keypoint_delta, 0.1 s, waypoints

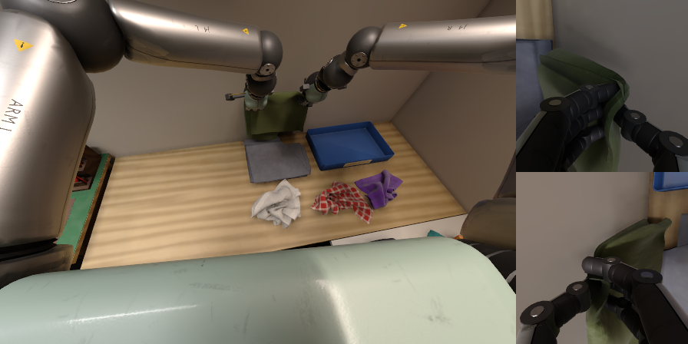R 184 418 610, -11 75 66, 13 67 -74, 3, tips 0 -9 143, 23 -9 141, 0 11 147, -23 3 146. L -20 415 573, -12 74 66, -11 -67 73, 3, tips 0 18 144, 23 5 144, 0 -3 146, -23 1 144. Base. Head -5 58. Camera 1484, 0 85 53, 100 0 0

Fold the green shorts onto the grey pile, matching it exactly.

R496509520501503496500497503t500521488i500497499m500482493r500488495 L496513520501502497500496503t500477489i500509495m500515493r500509495 B500500500 E502499
